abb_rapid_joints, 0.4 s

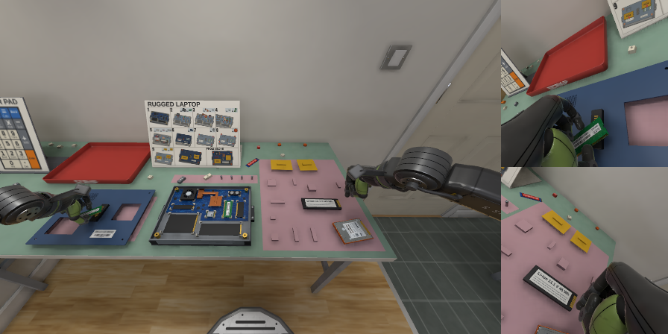R joints 92 78 -90 127 -117 70 -125, 430 -302 913, -3 -1 -100, 100 -1 -3, 0, tips 21 44 80, 17 48 125, 6 43 75, -10 41 66, -22 38 60. L joints 42 96 -61 106 56 -46 57, 411 538 830, 0 1 -100, -89 -46 0, 13, tips 17 -27 107, 18 -66 108, 6 -45 64, -10 -42 58, -22 -42 52. Torso joints 345. Base. Head 0 42. Camera 104 1 1321, 74 0 -67, 0 -100 0
T_ROB_R: MoveAbsJ [91.6,77.9,-89.9,127.4,-117.1,69.6,-125.2], vmax, fine, tool0;
T_ROB_R: g_MoveTo 0.0;
T_ROB_R: Set_thumb [21.0,44.2,80.4];
T_ROB_R: Set_index [17.1,48.1,124.6];
T_ROB_R: Set_middle [6.1,43.4,74.6];
T_ROB_R: Set_ring [-10.0,40.6,65.8];
T_ROB_R: Set_little [-21.9,38.3,59.7];
T_ROB_L: MoveAbsJ [42.2,95.9,-60.8,106.2,56.3,-46.1,57.0], vmax, fine, tool0;
T_ROB_L: g_MoveTo 13.4;
T_ROB_L: Set_thumb [17.5,-26.8,106.6];
T_ROB_L: Set_index [17.7,-65.7,107.9];
T_ROB_L: Set_middle [6.4,-44.9,64.0];
T_ROB_L: Set_ring [-9.6,-41.6,57.6];
T_ROB_L: Set_little [-21.6,-41.6,51.9];
Set_torso [345.1];
Set_base [0.0,0.0,0.0];
Set_head [0.0,42.1];

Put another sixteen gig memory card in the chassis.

T_ROB_R: Set_thumb [21.1,44.4,79.9];
T_ROB_R: Set_index [17.0,47.9,124.8];
T_ROB_R: Set_middle [6.1,43.2,74.8];
T_ROB_R: Set_ring [-10.1,40.2,66.4];
T_ROB_R: Set_little [-21.8,38.2,60.3];
T_ROB_L: MoveAbsJ [41.6,92.8,-58.4,114.8,60.6,-43.2,40.9], vmax, fine, tool0;
T_ROB_L: g_MoveTo 0.0;
T_ROB_L: Set_thumb [17.5,-29.2,105.0];
T_ROB_L: Set_index [18.4,-60.9,106.0];
T_ROB_L: Set_middle [6.4,-44.8,64.5];
T_ROB_L: Set_ring [-9.8,-41.4,57.8];
T_ROB_L: Set_little [-21.3,-41.6,51.8];
